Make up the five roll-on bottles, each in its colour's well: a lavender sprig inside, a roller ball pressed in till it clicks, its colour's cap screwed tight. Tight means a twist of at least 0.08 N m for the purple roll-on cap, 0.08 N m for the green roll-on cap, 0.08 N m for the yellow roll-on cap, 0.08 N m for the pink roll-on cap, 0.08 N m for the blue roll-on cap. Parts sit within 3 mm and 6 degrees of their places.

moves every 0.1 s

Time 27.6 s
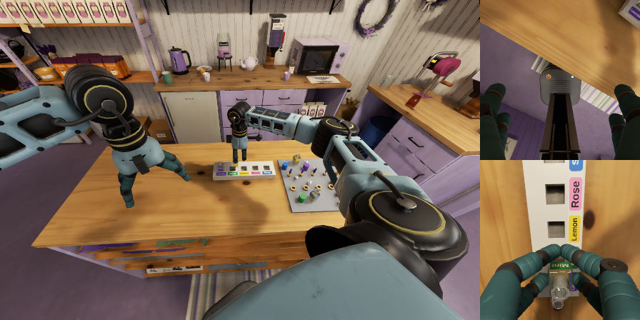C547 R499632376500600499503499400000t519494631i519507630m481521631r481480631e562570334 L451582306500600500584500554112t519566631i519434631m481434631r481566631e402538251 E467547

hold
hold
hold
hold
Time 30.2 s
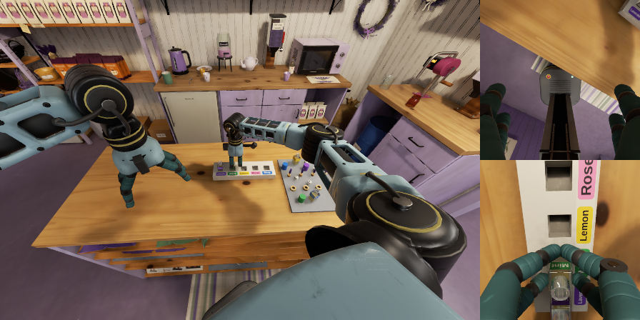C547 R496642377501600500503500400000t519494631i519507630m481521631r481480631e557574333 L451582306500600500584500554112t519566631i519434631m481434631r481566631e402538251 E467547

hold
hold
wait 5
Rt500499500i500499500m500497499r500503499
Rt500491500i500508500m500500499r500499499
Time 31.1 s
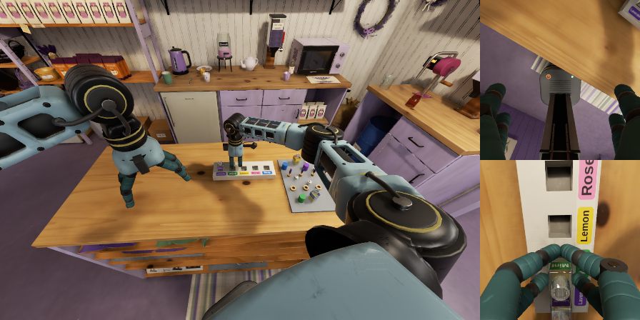C547 R497643377501600500503500400000t519494631i519507630m481521631r481480631e557574333 L451582306500600500584500554112t519566631i519434631m481434631r481566631e402538251 E467547

Rt500483501i500516501m500504500r500496500
Rt500483500i500517500m500504500r500495500
Rt500489500i500512500m500504500
hold
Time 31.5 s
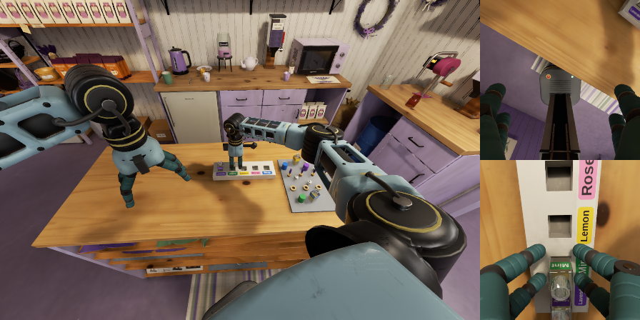C547 R497643377501600500503500400028t519477631i519521631m481524631r481476631e557574333 L451582306500600500584500554112t519566631i519434631m481434631r481566631e402538251 E467547

Rm500501500
hold
hold
R500491501
R502479502t500496500i500504500m500504500r500496500
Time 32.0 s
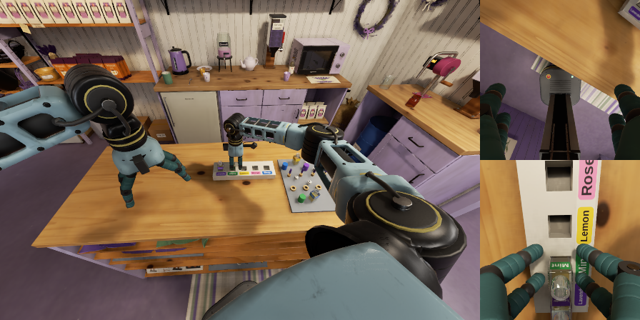C547 R497642377501600500503500400034t519475631i519525631m481526631r481475631e557574333 L451582306500600500584500554112t519566631i519434631m481434631r481566631e402538251 E467547

R511464504500499500500
R523457506500498501500m500503500r500497500
R542463508500496500500t500499500
R558473511499495500500
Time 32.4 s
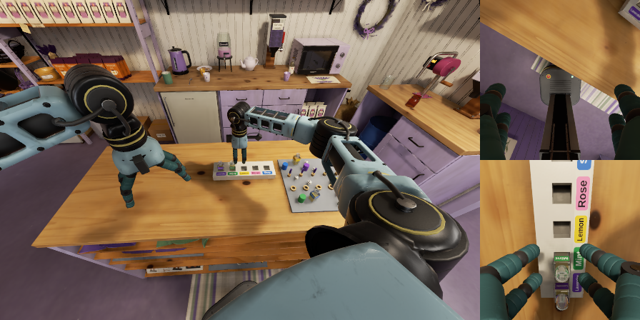C547 R502630378500600500504500400042t519471631i519529631m481529631r481471631e564569334 L451582306500600500584500554112t519566631i519434631m481434631r481566631e402538251 E467547

R569485513499495500500
R574493514499495500500
R576498514499495500500
R576502514500495500500
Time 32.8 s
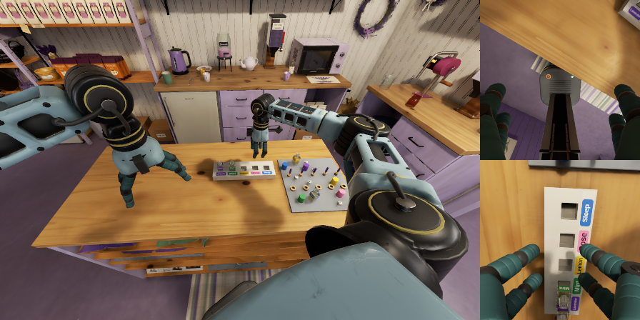C547 R521626381500600500509500400042t519471631i519529631m481529631r481471631e578566329 L451582306500600500584500554112t519566631i519434631m481434631r481566631e402538251 E467547

R576504514500495500500
R576506515500495500500
R576508515500495499500
R576510515500495499500
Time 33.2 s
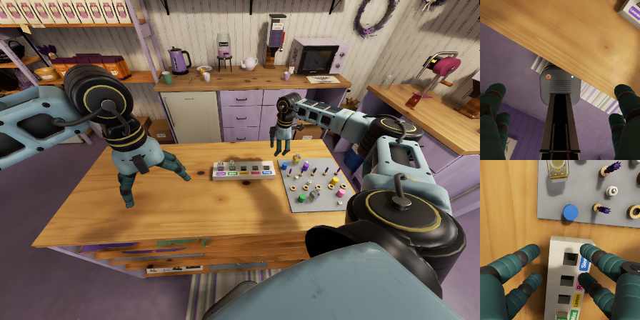C547 R548627386499600500515500401042t519471631i519529631m481529631r481471631e588563323 L451582306500600500584500554112t519566631i519434631m481434631r481566631e402538251 E467547

R575512514500495499500
R572514514500496500500
R561516512500496500500
R546516509500496500500
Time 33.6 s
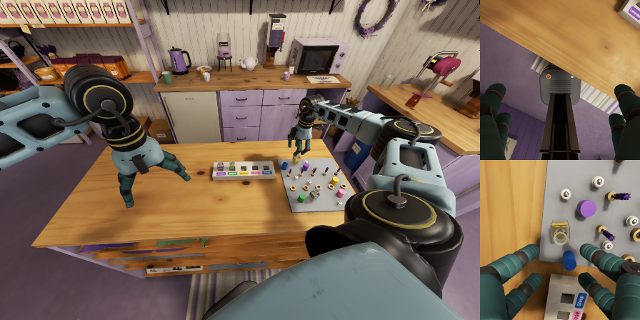C547 R570630389499600500520500402042t519471631i519529631m481529631r481471631e593562320 L451582306500600500584500554112t519566631i519434631m481434631r481566631e401538251 E467547

R528512506500496499500
R514508504
hold
hold
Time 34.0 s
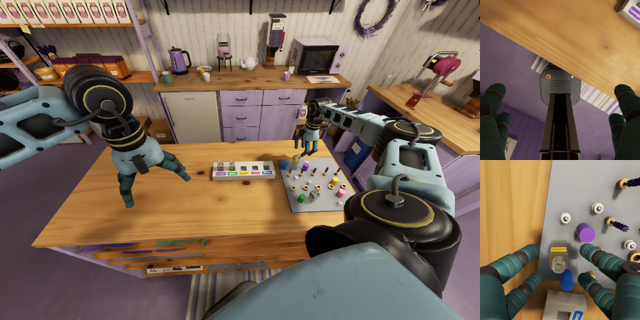C547 R577633390500600500524500403042t519471631i519529631m481529631r481471631e593562319 L451582306500600500584500554112t519566631i519434631m481434631r481566631e401538251 E467547

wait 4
R500502503
hold
hold
hold
R501511503
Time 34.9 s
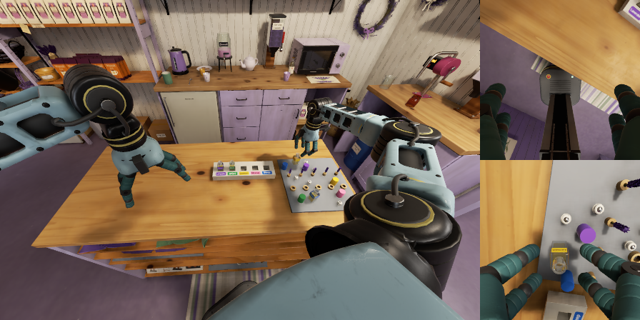C547 R577633391500600500524500403042t519471631i519529631m481529631r481471631e593562320 L451582306500600500584500554112t519566631i519434631m481434631r481566631e402538251 E467547

R502519503t500505499i500493499m500493499r500507499
R502526503t500503500i500497500m500497500r500503500
R501527503t500505499i500493499m500492499r500508499
R501525503t500503501i500497501m500497501r500503501
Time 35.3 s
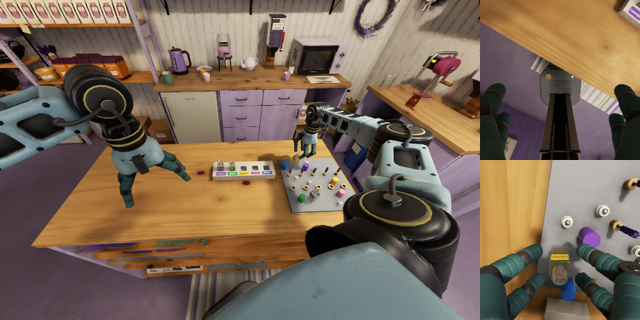C547 R577639391500600499524499403034t519475631i519525630m481524631r481476631e591565321 L451582306500600500584500554112t519566631i519434631m481434631r481566631e402538251 E467547

R501519503t500504501i500496501m500496501r500504501
R501513502t500504501i500497501m500496501r500504501
Rt500505500i500495500m500495500r500505500
Rt500506500i500495500m500499500r500501500
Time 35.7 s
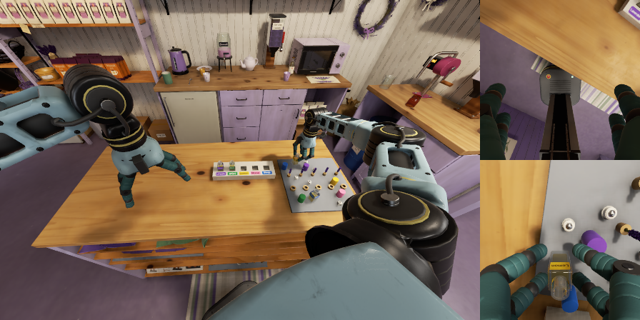C547 R577643391500600500524500403024t519480631i519520631m481521632r481479632e590566321 L451582306500600500584500554112t519566631i519434631m481434631r481566631e402538251 E467547

Rt500506500i500495500
Rt500506500i500495500
Rt500506500i500495500
Rt500506500i500495500
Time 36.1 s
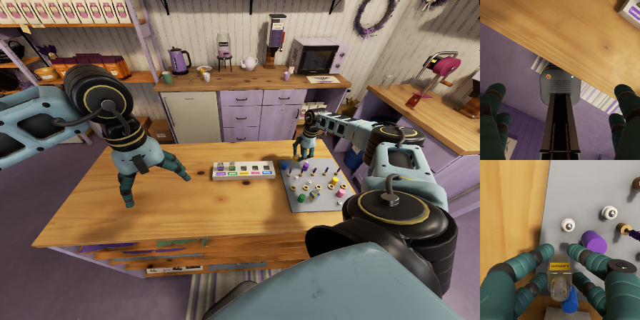C547 R577643391500600500524500403011t519487631i519514631m481521632r481479632e590566321 L451582306500600500584500554112t519566631i519434631m481434631r481566631e402538251 E467547

Rt500506500i500495500
Rt500506500i500495500
Rt500505500i500495500
Ri500495500
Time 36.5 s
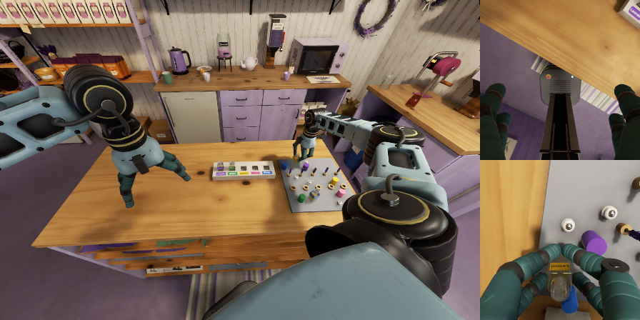C547 R577643391500600500524500403000t519494632i519509631m481521632r481479632e590566321 L451582306500600500584500554112t519566631i519434631m481434631r481566631e402538251 E467547

Rt500503498i500496498m500495498r500505498
Rt500506497i500492496m500489497r500511497
Rt500504498i500496497m500493498r500507498
Ri500496498
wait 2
R498493502500502500500
R494482501500503500500t500502498i500496498
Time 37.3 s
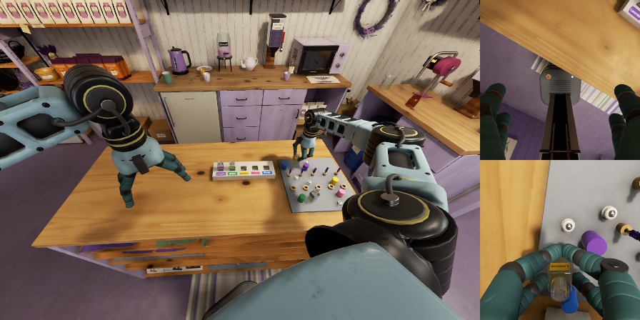C547 R577643391500600500524500403000t519496631i519508631m481520631r481480631e590566321 L451582306500600500584500554112t519566631i519434631m481434631r481566631e402538251 E467547

R482471499500504500500
R468465495500504500500t500502499
R453467492500505500500
R442474490500505500500e500491501
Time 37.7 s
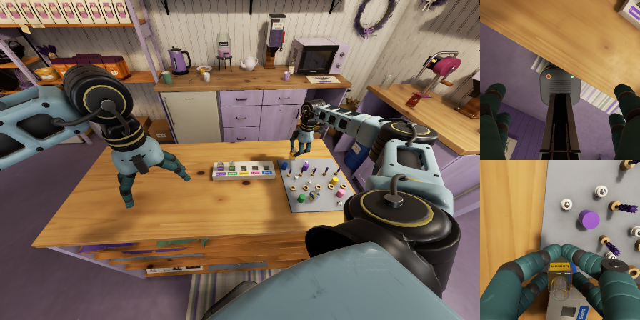C547 R571634390500600500520500402000t519495630i519508630m481520631r481480631e592563320 L451582306500600500584500554112t519566631i519434631m481434631r481566631e401538251 E467547

R435483489500505500500e493496506
R432491488499504500500i500497499e487500510
R430497488499504501500e482504513
R430501487499505501500t500502499e478506515
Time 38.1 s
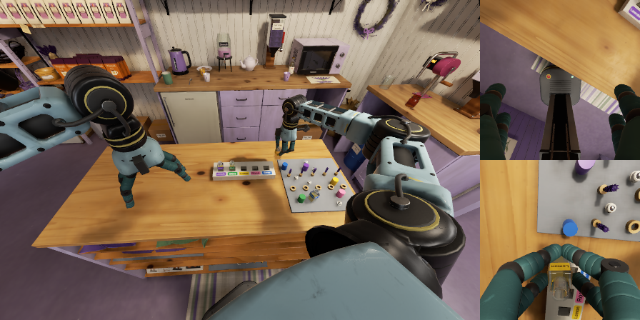C547 R551628386501600500514500401000t519495631i519508630m481520631r481480631e589563323 L451582306500600500584500554112t519566631i519434631m481434631r481566631e402538251 E467547

R429505487500505501500e474508516
R430508487500505501500e470509517
R431511488500504501500
R435514488500504501500
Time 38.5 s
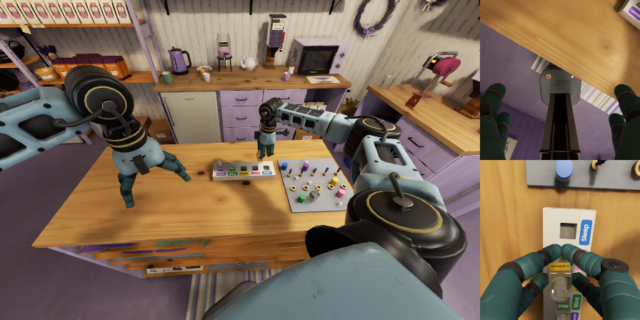C547 R526630381500600500509500400000t519495631i519508631m481520631r481480631e580566328 L451582306500600500584500554112t519566631i519434631m481434631r481566631e402538251 E467547

R447516491500505500500
R460516493
R477513497499503500500
R488508499
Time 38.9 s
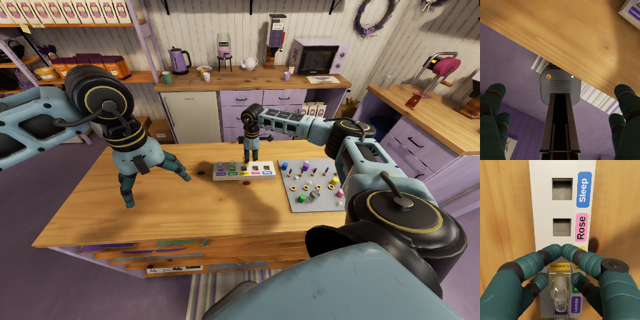C547 R512634378501600500504500400000t519495631i519508631m481520631r481480631e571569331 L451582306500600500584500554112t519566631i519434631m481434631r481566631e402538251 E467547

R496504501500501501500
R499502501
hold
hold
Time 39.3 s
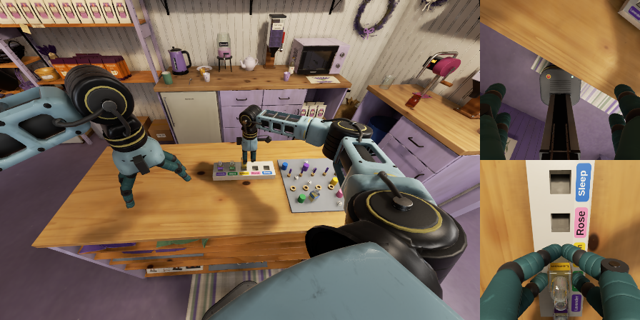C547 R511635378500600500504500400000t519495631i519508631m481520631r481480631e570570331 L451582306500600500584500554112t519566631i519434631m481434631r481566631e402538251 E467547

hold
hold
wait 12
R500509501499500500500
R499516501
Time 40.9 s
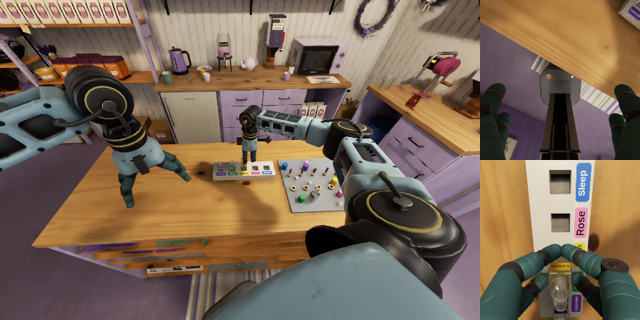C547 R511635378500600500504500400000t519495631i519508631m481520631r481480631e570570331 L451582306500600500584500554112t519566631i519434631m481434631r481566631e402538251 E467547

R499521501
R499522501
R500519502
R501516502
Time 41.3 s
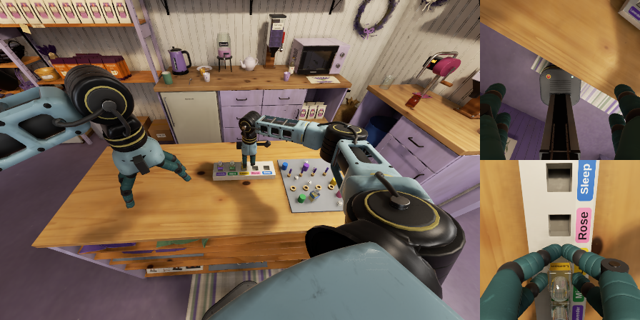C547 R511641377500600499504499400000t519495631i519508631m481520631r481480631e569572331 L451582306500600500584500554112t519566631i519434631m481434631r481566631e402538251 E467547

hold
hold
hold
hold
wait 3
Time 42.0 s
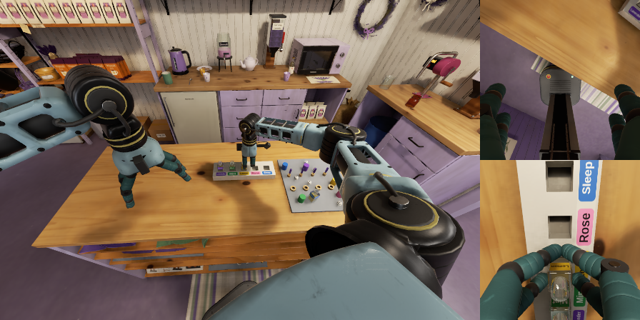C547 R511643377500600500504500400000t519495631i519508631m481520631r481480631e568573331 L451582306500600500584500554112t519566631i519434631m481434631r481566631e402538251 E467547

R500502501
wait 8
R500501502t500496500i500502500m500497499r500503499
Rt500486501i500512501m500502500r500498500
Rt500480501i500517501m500505500r500495500
